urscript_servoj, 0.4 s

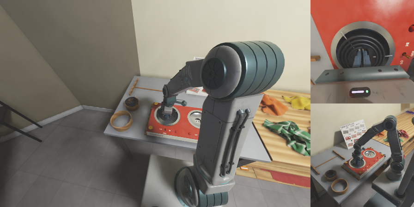R joints -16 17 8 125 -3 38 116, 419 153 53, 1 0 -100, -100 -1 -1, 6. Torso joints 425. Base. Camera -2 162 635, 66 11 -75, 17 -99 0
servoj([-0.2831, 0.2949, 0.1353, 2.1867, -0.0606, 0.6584, 2.0223])
rq_move(241)
set_torso([0.425])
set_base([0.000, 0.000, 0.0000])

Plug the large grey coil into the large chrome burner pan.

servoj([-0.2846, 0.3231, 0.1336, 2.1962, -0.0632, 0.6271, 2.0250])
rq_move(255)
set_torso([0.424])
set_base([0.000, 0.000, 0.0006])
